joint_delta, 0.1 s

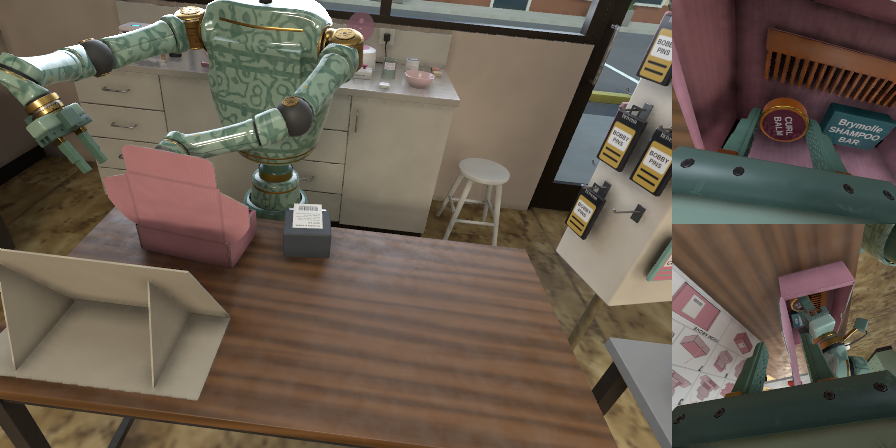R joints 85 27 -65 52 136 -106 -38, 619 -166 231, -4 57 -82, -100 -7 0, 40. L joints 79 -1 -96 59 88 -84 93, 561 -25 40, 23 1 -97, -6 100 -1, 55. Torso joints 338. Base. Camera 1264 559 686, -80 -20 -57, -29 95 8

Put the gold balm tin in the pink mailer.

L482490497470480525479495 B500500500
